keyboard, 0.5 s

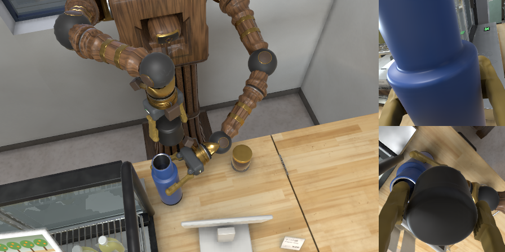R -91 674 435, 0 100 0, 79 0 62, 76. L -125 854 364, -84 5 -54, -54 0 84, 75. Camera 1929, -5 84 54, 100 5 0

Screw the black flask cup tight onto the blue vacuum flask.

R> x9 L> r11 x9
